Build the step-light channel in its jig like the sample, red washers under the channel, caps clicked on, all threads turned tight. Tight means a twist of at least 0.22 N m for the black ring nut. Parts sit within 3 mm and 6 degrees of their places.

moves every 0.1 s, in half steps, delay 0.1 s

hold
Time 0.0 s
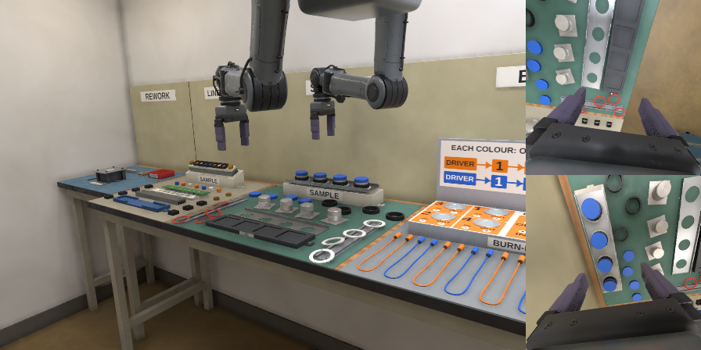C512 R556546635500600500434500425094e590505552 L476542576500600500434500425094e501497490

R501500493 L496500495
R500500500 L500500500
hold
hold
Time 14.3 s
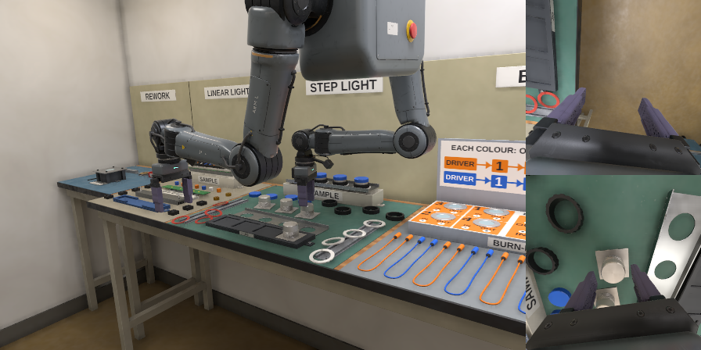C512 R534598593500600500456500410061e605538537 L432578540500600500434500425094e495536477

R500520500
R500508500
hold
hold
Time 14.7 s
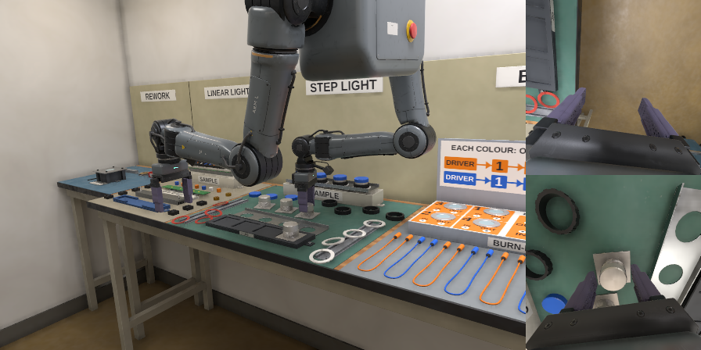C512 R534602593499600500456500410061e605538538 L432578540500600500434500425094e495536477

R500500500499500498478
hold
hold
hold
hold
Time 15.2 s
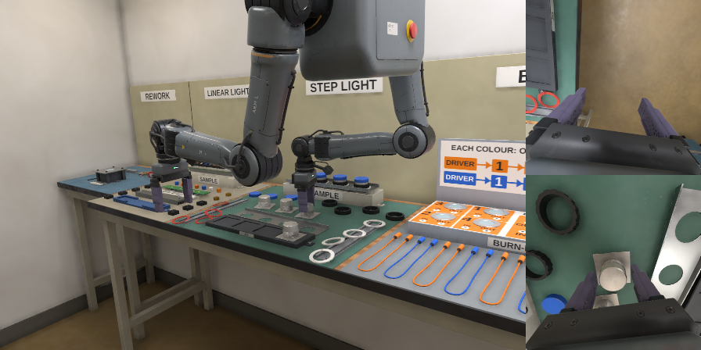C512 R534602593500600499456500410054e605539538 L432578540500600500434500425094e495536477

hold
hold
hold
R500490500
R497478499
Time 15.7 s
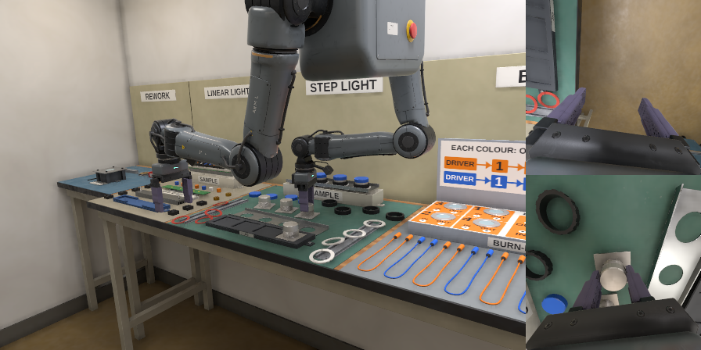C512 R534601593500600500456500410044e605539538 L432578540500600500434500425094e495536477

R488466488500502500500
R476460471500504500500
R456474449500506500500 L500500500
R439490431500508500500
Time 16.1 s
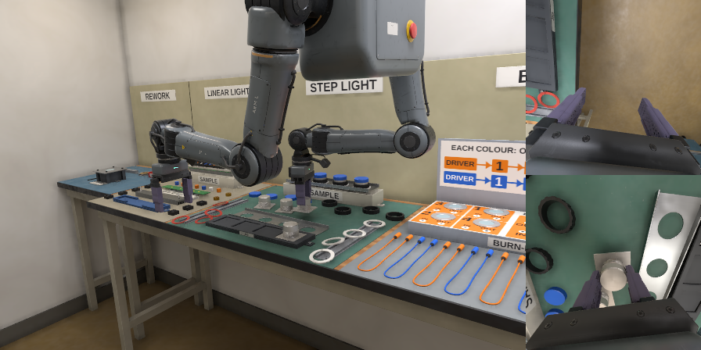C512 R530594588500600500454500411044e606539539 L432578540500600500434500425094e495536477

R432498419500508500500
R428500416500510500500
R428500416498510501500
R426500416498510501500
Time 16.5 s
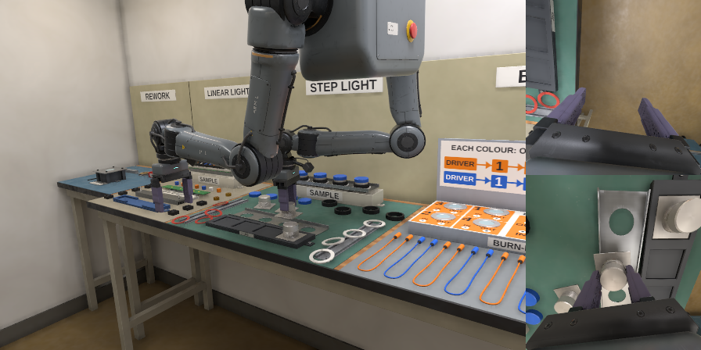C512 R514594571501600500448501415044e603540547 L432578540500600500434500425094e495536477

R430500419498508501500
R439498431498508501500
R459500452
R478502475500502500500
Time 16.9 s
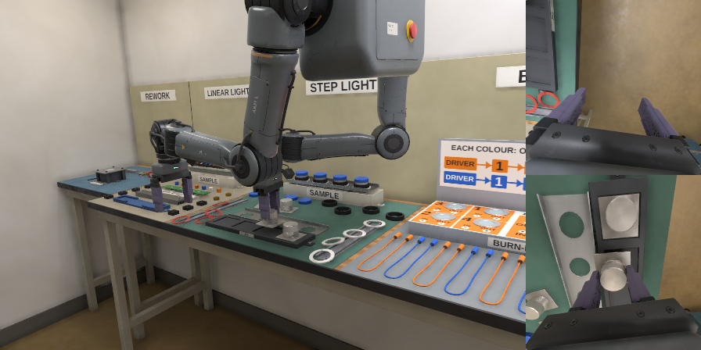C512 R500594555500600500443500418044e591540550 L432578540500600500434500425094e495536477

R493504490
R497506497
R500506500
hold
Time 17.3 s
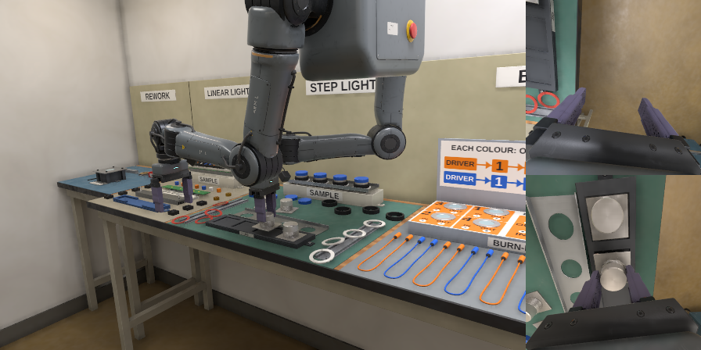C512 R498595552501600500442500418044e588540550 L432578540500600500434500425094e495536477

hold
R500500500
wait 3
R501502502
R501506502
R500514500
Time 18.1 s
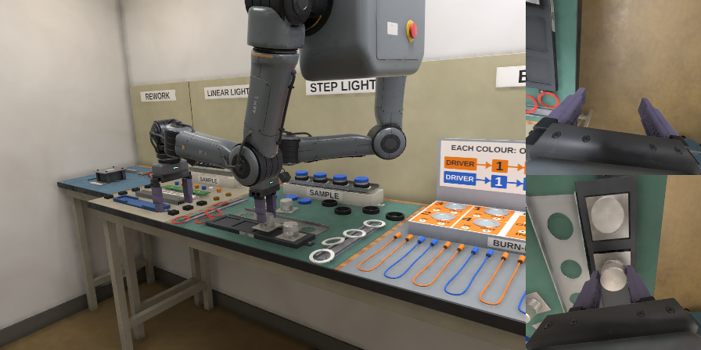C512 R498596552501600500442500418044e589540550 L432578540500600500434500425094e495536477

R500518500
R500514500
R500508500500500500517
R500504500
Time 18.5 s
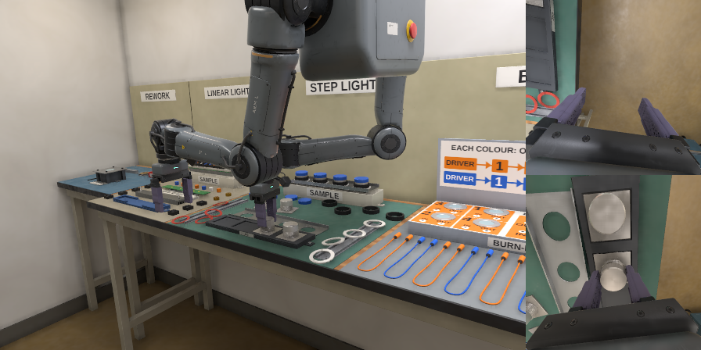C512 R498599552501600500442500418044e589540549 L432578540500600500434500425094e495536477

hold
hold
hold
hold
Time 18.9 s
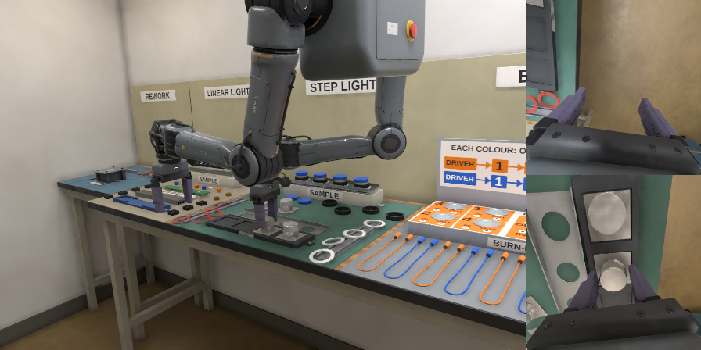C512 R499599552501600499442500418060e589540549 L432578540500600500434500425094e495536477

hold
hold
R500488500
R501474502
R505462515
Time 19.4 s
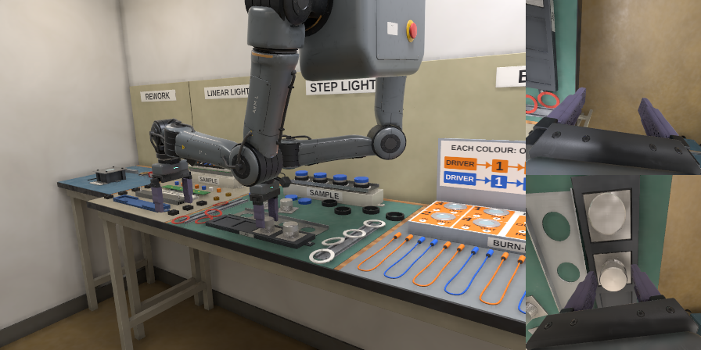C512 R499598552501600500442500418061e589540549 L432578540500600500434500425094e495536477

R510460533500502500500
R520476566500504500500
R529492596500506500500
R534500614500506500500
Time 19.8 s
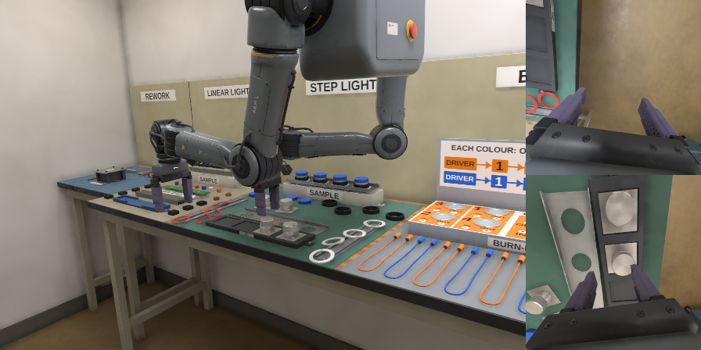C512 R501591560500600500441500419061e590540550 L432578540500600500434500425094e495536477

R537500619500506500500
R538500621503506501500
R537500624503506501500
R534500618502506499500
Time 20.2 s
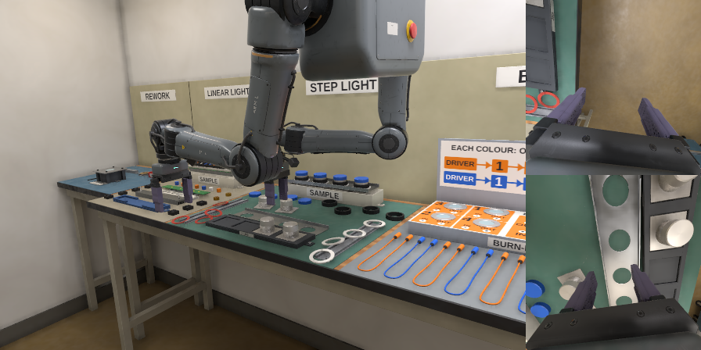C512 R509591586500600500437500422061e592540549 L432578540500600500434500425094e495536477

R531500606500504500500
R523500577500504500500
R514502546
R506506519
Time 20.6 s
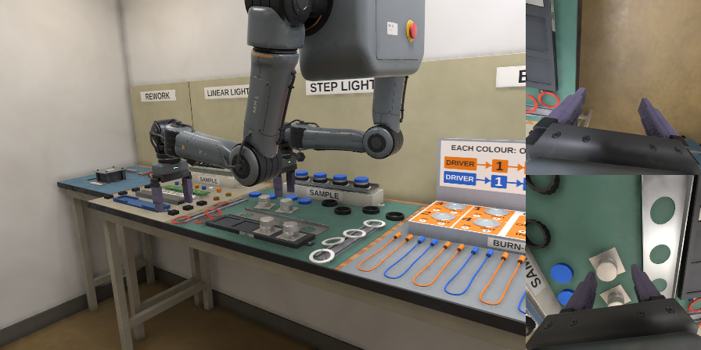C512 R516591609500600499435499424061e587540552 L432578540500600500434500425094e495536477

R502508505
R500506500
hold
hold
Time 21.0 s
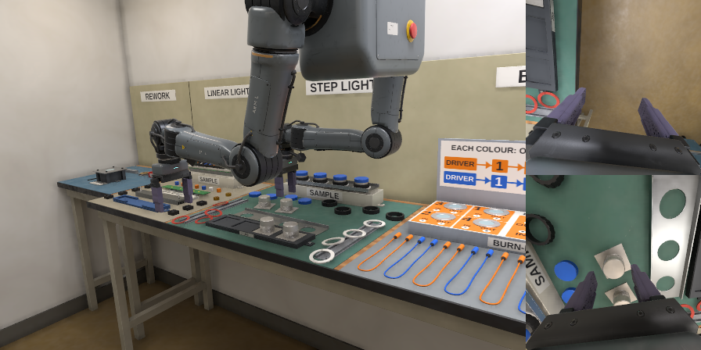C512 R517592611500600500434500425061e586540553 L432578540500600500434500425094e495536477

hold
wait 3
R500508500
R500518500
R500532500
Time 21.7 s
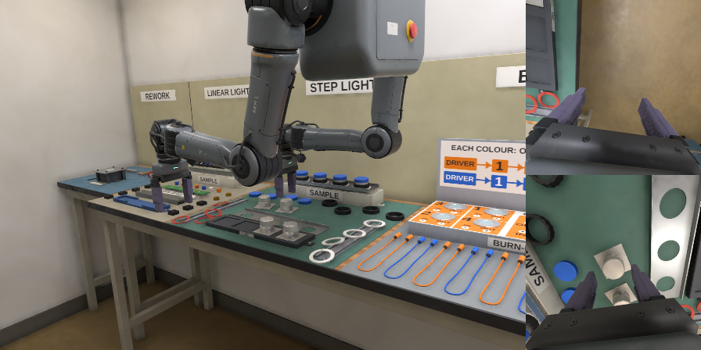C512 R517593611500600500434500425061e587540553 L432578540500600500434500425094e495536477

R500540500
R500532500
R500520500
R498510501
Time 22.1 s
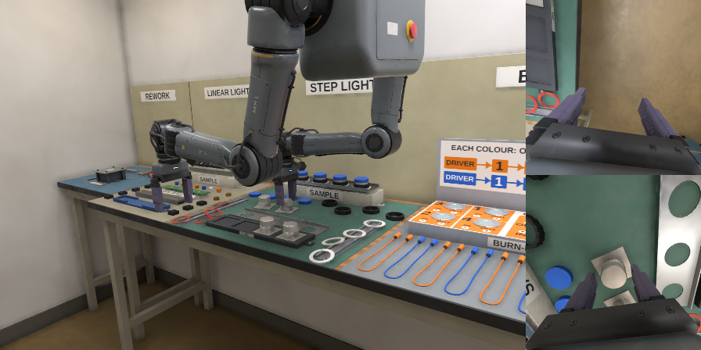C512 R517600611500600500434500425061e586540553 L432578540500600500434500425094e495536477

hold
hold
R502500499502500499478
hold
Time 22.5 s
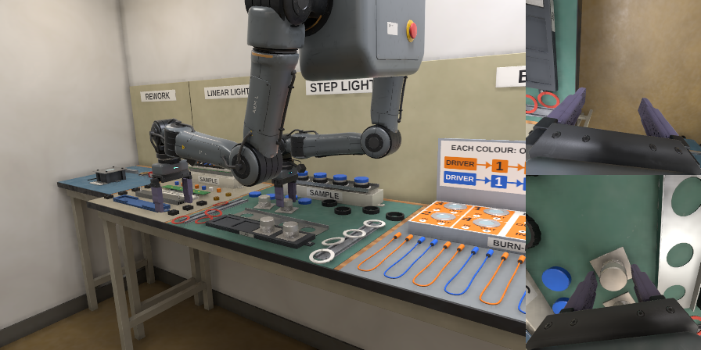C512 R517602611500600500434500425061e586540553 L432578540500600500434500425094e495536477

R500500500500500500500
hold
hold
hold
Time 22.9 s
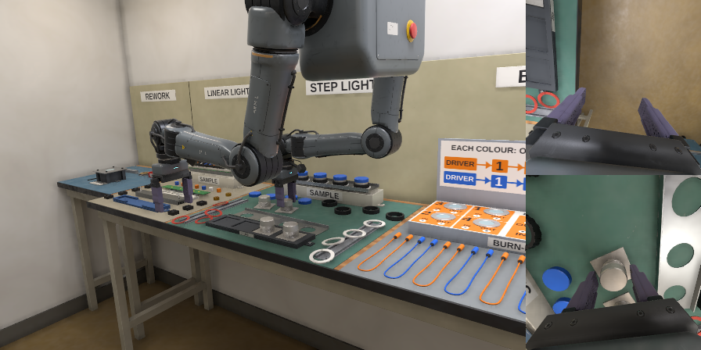C512 R517602611500600500434500425050e587540554 L432578540500600500434500425094e495536477

hold
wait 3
R500488500
R498476496
R489466485500502500500
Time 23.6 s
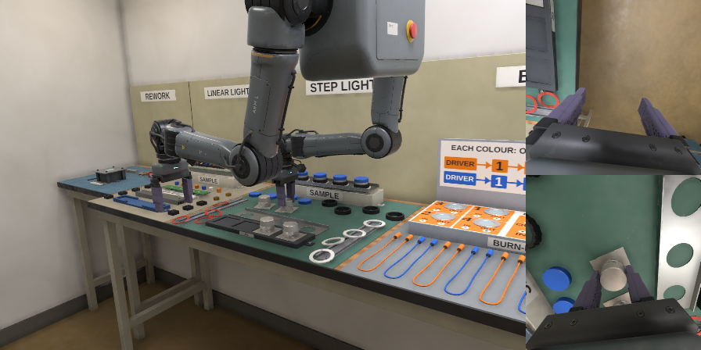C512 R517601611500600500434500425044e587540554 L432578540500600500434500425094e495536477

R473462468500506500500
R454474444500510500500
R439490424500512500500
R432498414500512500500
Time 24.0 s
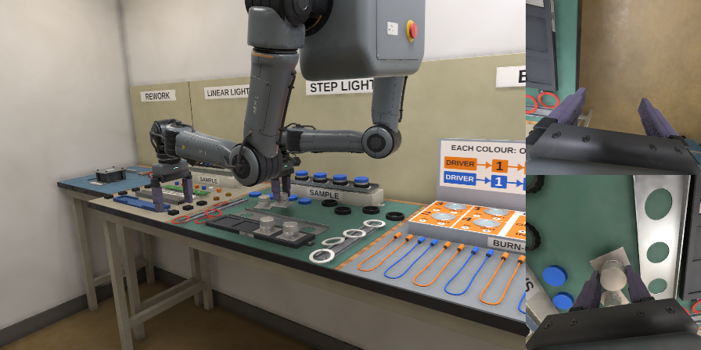C512 R511594604500600500431500427044e586540554 L432578540500600500434500425094e495536477

R429500413500514500500
R428500411498514501500
R428500411498514501500
R432500414500512500500
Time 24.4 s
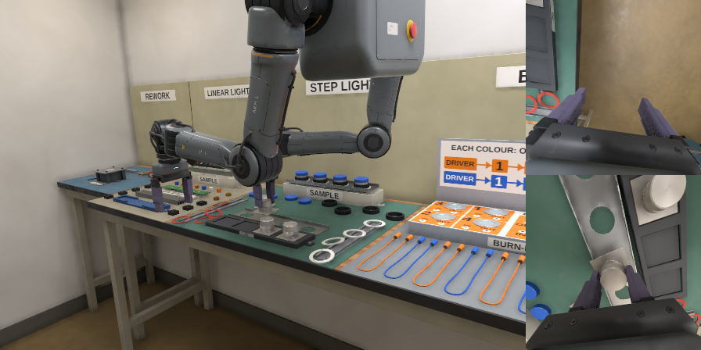C512 R496594585501600500424501435044e581539555 L432578540500600500434500425094e495536477

R440498423501510502500
R457498447499508503500
R476502471498506501500
R490506487
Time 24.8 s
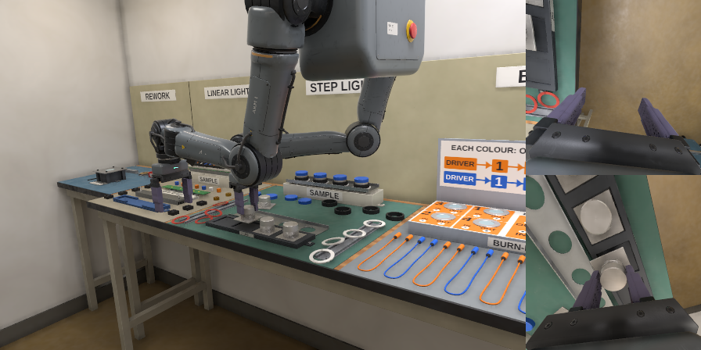C512 R483594569500600501419500441044e572538553 L432578540500600500434500425094e495536477

R497506497
R500504500
R503502501
R500502500
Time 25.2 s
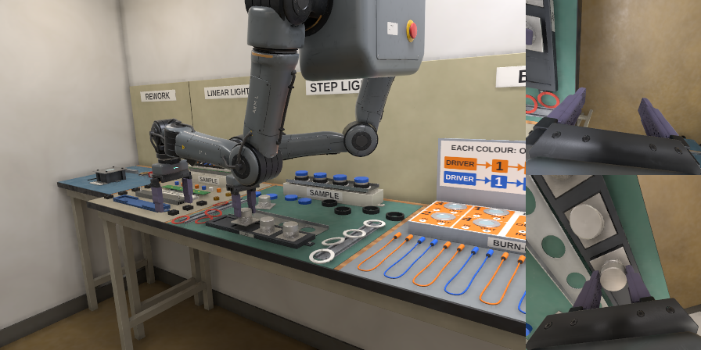C512 R481595567500600500418500442044e570537553 L432578540500600500434500425094e495536477

hold
hold
hold
hold
R500502500
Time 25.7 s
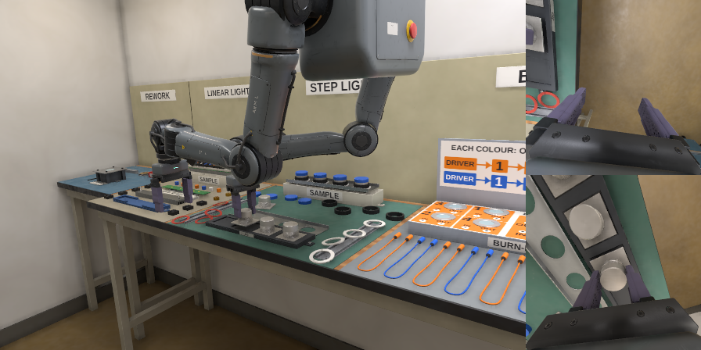C512 R481595567500600500418500442044e570537553 L432578540500600500434500425094e495536477

R500506500
R500512500
R500516500
R500514500
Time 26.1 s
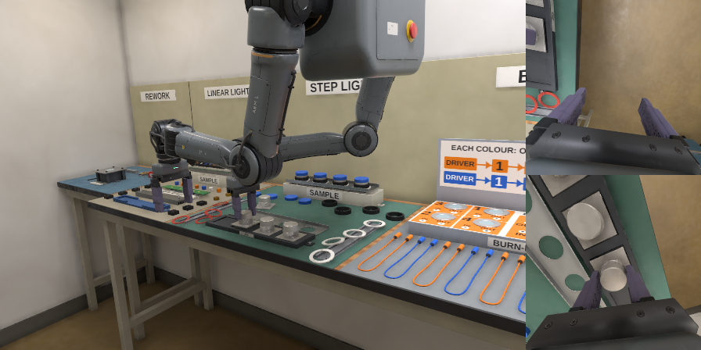C512 R481597567500600500418500442044e570537552 L432578540500600500434500425094e495536477

R500510500500500500517
hold
hold
hold
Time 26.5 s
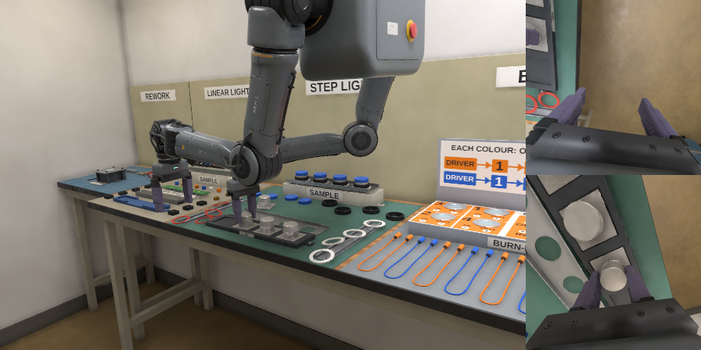C512 R481599567500600500418500442050e570537552 L432578540500600500434500425094e495536477

hold
hold
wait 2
R500484500
R500468500
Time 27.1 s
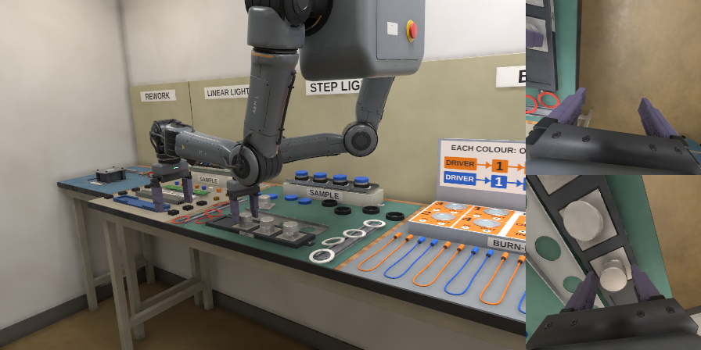C512 R481599567500600500418500442061e570537552 L432578540500600500434500425094e495536477

R500460500
R500464500
R500478500
hold
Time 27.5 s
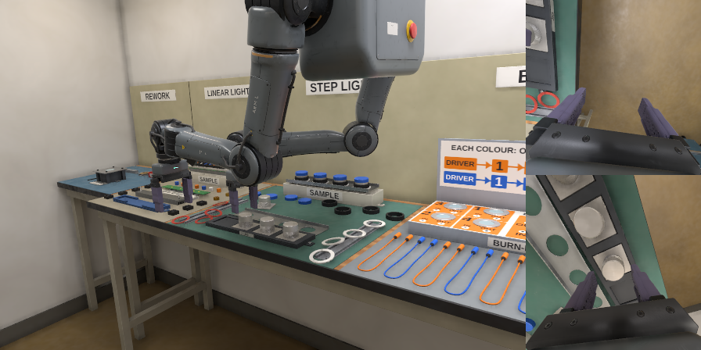C512 R481591567500600500418500442061e570537553 L432578540500600500434500425094e495536477

hold
hold
B501500504
B505502516
B511504533
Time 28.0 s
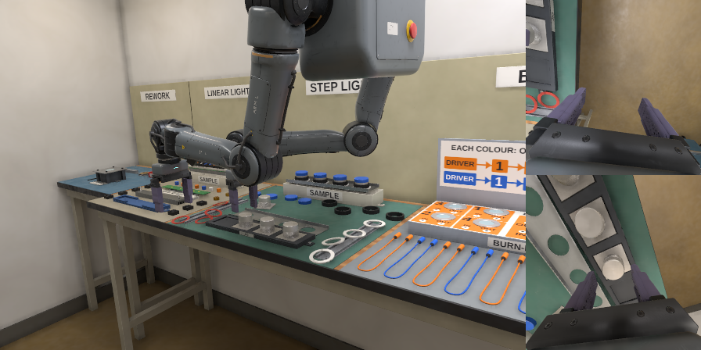C512 R481591567500600500418500442061e570537554 L432578540500600500435500424094e495536477

B516505548
B519506559
B520507564
B520508564
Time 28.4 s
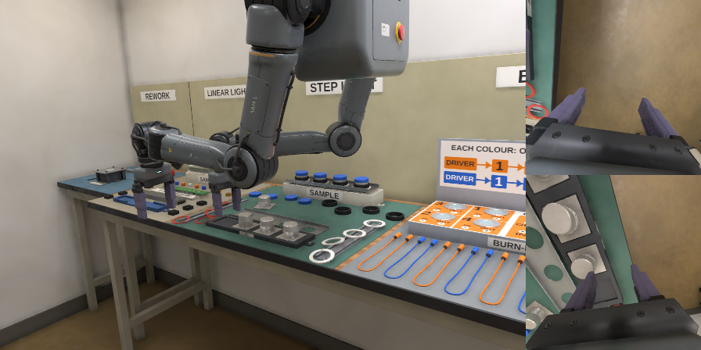C512 R466591558500600500427500432061e556537557 L421578525500600500446500416094e492536470

B518507559
B515505549
B511504535
B506502518
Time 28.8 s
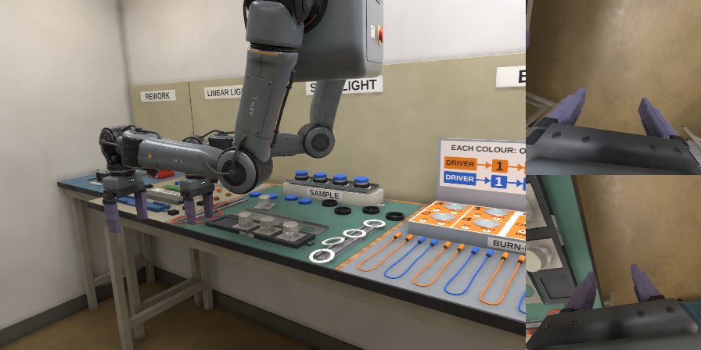C512 R448591543500600500440500420061e537537558 L409577502500600500461500408094e489536462

hold
hold
hold
hold
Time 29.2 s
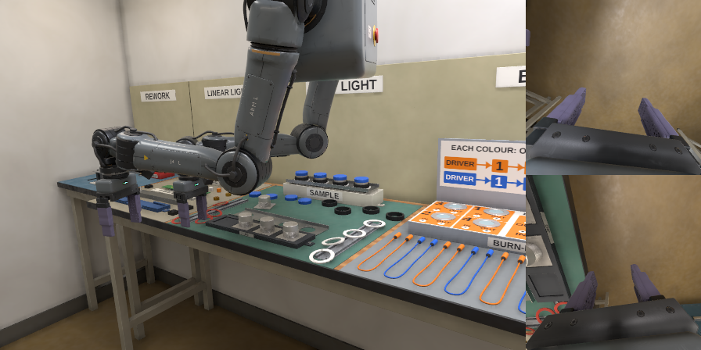C512 R445591540500600500443500418061e533537558 L408578498500600500464500407094e489536460

R500500500
R506500508
R511502521500502500500
R527502547500506500500
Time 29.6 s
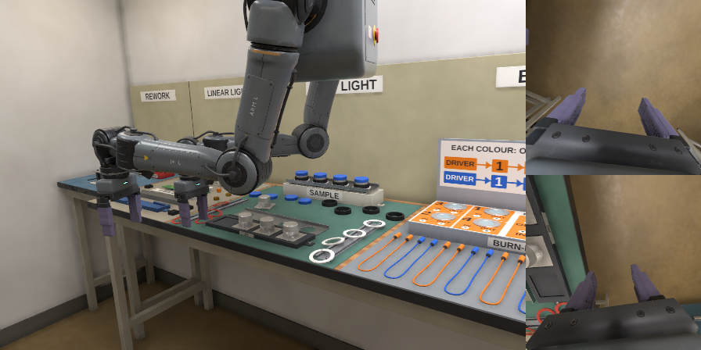C512 R446591541500600500443500418061e534538558 L408578498500600500464500407094e489536460

R544500575500510500500
R558500599500512500500
R562500608500512500500
R563502610500514500500
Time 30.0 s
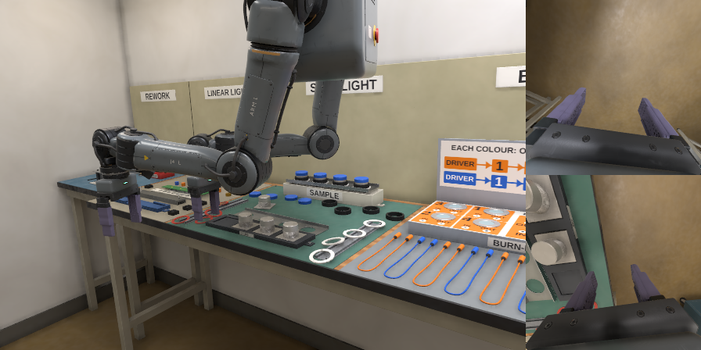C512 R455591556500600500438500422061e545540563 L408578498500600500464500407094e489536460

R561502611500514500500 L500500500
R564500612502514499500
R564500612502514499500
R563502610502512499500
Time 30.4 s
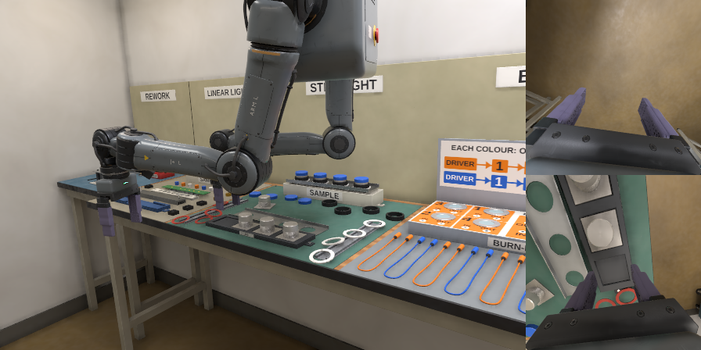C512 R469591581499600500430499429061e558540564 L408578498500600500464500407094e489536460

R563502610500512500500
R561500611500514500500
R561500611502514499500
R559500605502512499500
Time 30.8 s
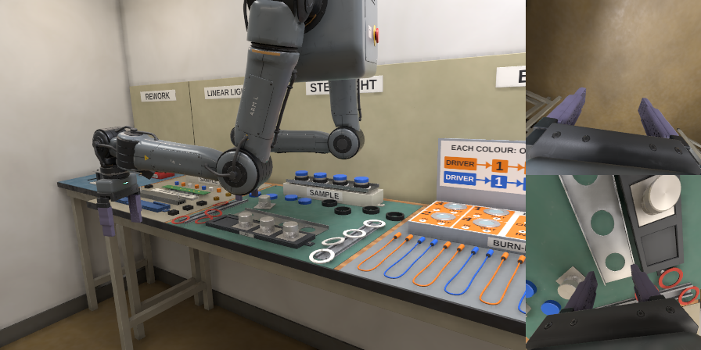C512 R484591605499600499423499436061e562540560 L408578498500600500464500407094e489536460

R552500595500512500500
R537500569500510500500
R522502541
R510506518
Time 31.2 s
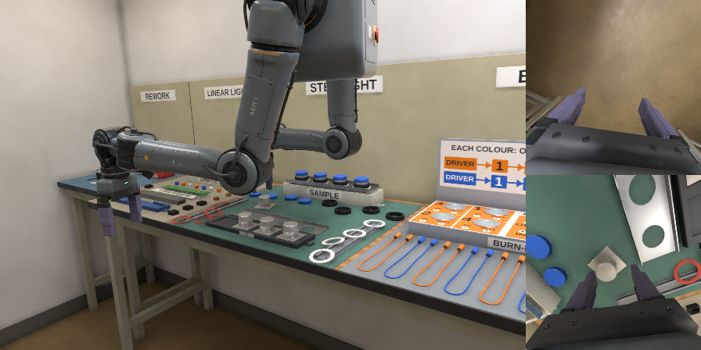C512 R495591625499600499418499443061e558540561 L408578498500600500464500407094e489536460

R502508504
R498506501
R498504501
hold
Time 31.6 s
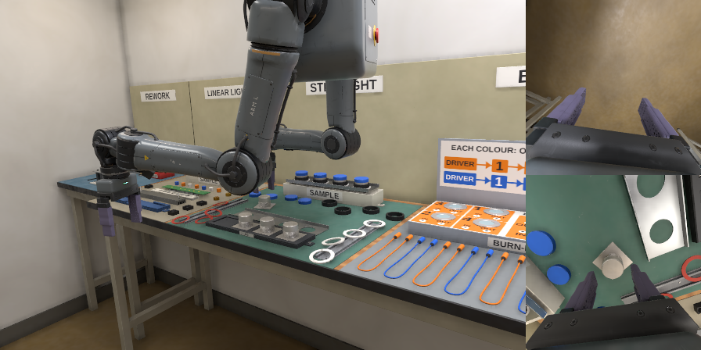C512 R497592628499600500417499444061e558540561 L408578498500600500464500407094e489536460

hold
hold
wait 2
R502508499499502498500
R504518500
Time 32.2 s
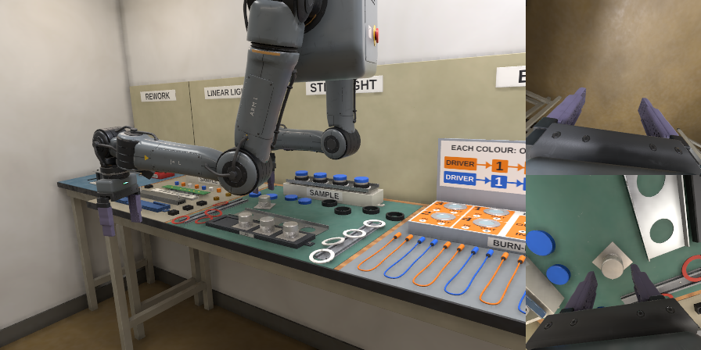C512 R497593628499600500417499444061e558540561 L408578498500600500464500407094e489536460

R503530501
R500538500
R499532498
R499520498
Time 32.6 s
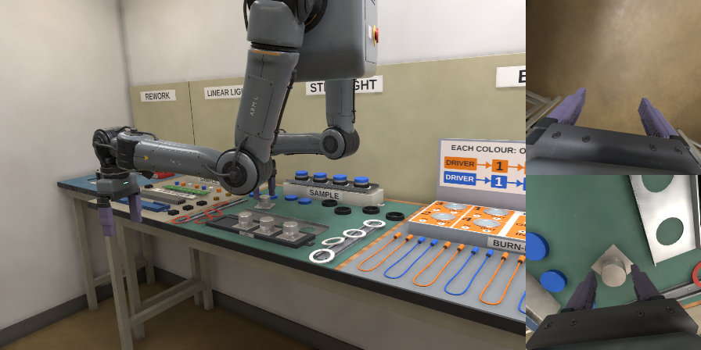C512 R497600628500600499417500444061e557540561 L408578498500600500464500407094e489536460

R500510500
hold
hold
R500500500502500499478
hold
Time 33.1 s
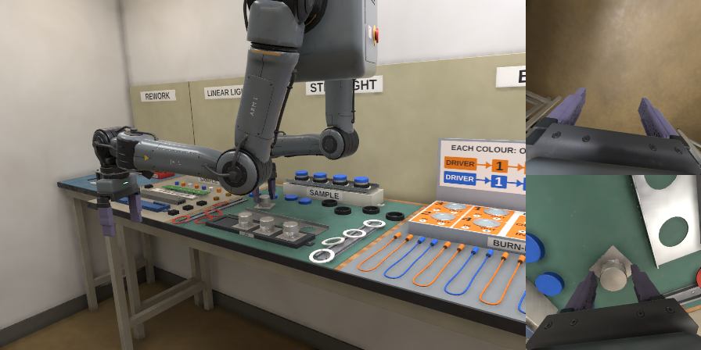C512 R497601628500600500417500444061e556540561 L408578498500600500464500407094e489536460

R500500500500500500500
R500500500
hold
hold
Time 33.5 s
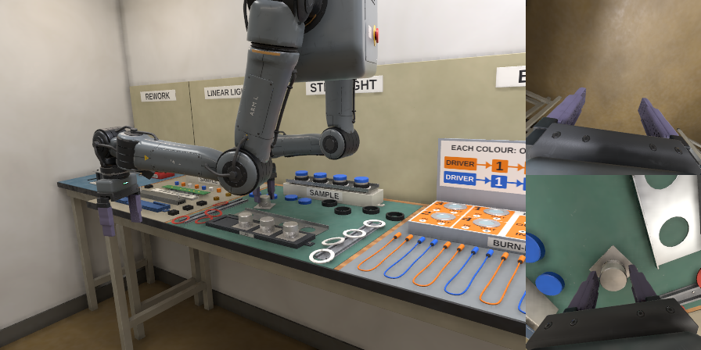C512 R497601628500600500417500444047e557540561 L408578498500600500464500407094e489536460

hold
hold
R500488500
R498476496
R489464485500504500500
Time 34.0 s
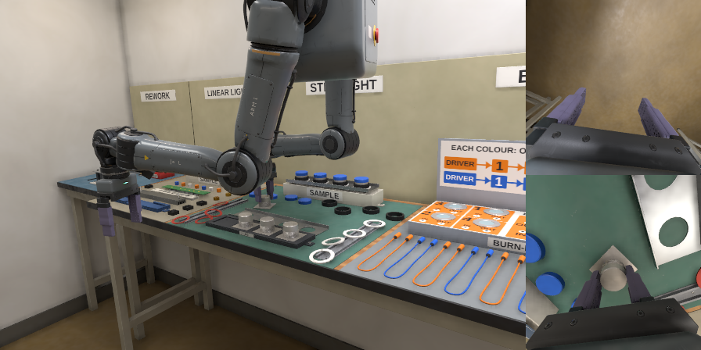C512 R497601628500600500417500444043e557540561 L408578498500600500464500407094e489536460

R477462467500508500500
R459474441500512500500
R446492421500516500500
R437500412500518500500
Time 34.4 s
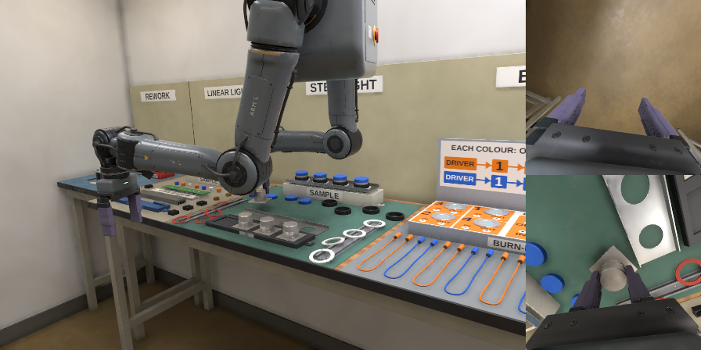C512 R492594620500600500414501449043e560540562 L408578498500600500464500407094e489536460

R434500409498520501500
R433500407498520501500
R433500407500518500500
R437498412500518500500
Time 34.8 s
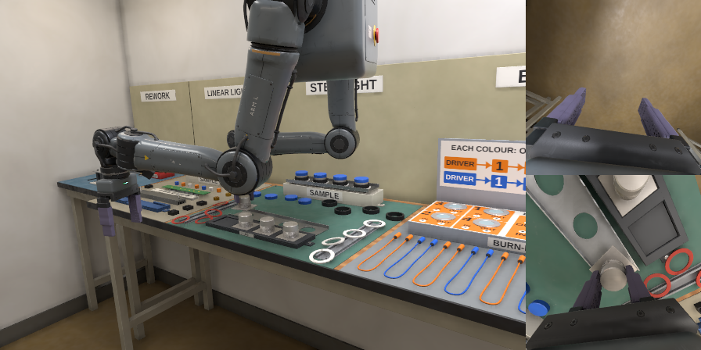C512 R477594600501600500407501462043e559540564 L408578498500600500464500407094e489536460

R444498422498518501500
R460500443498512501500
R479502468498506501500
R492504486
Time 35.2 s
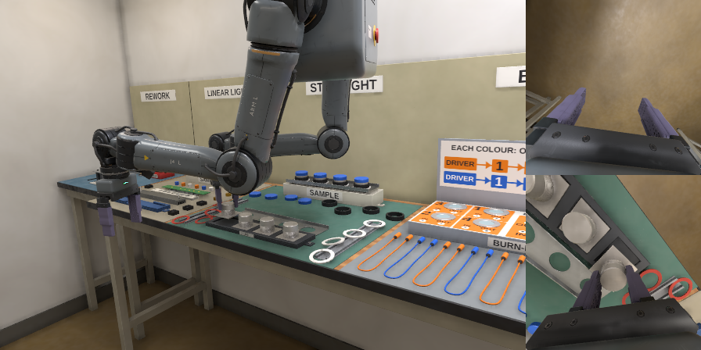C512 R465594584501600500403501474043e552540567 L408578498500600500464500407094e489536460

R498506496500500500500
R500506500
hold
hold
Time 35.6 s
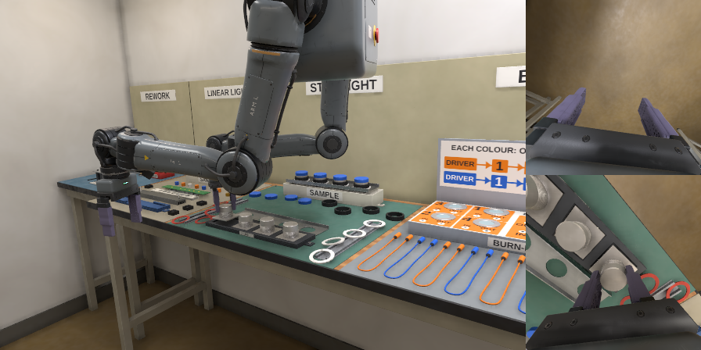C512 R464595582501600500403501475043e551540566 L408578498500600500464500407094e489536460

hold
R498500501
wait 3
R500502500
R501506502500502500500
R501514502
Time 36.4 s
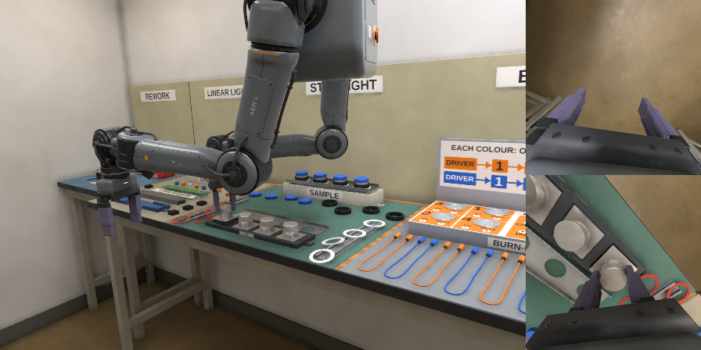C512 R464596582501600500403500475043e551540566 L408578498500600500464500407094e489536460

R500520500
R500516500
R500510500500500500517
hold
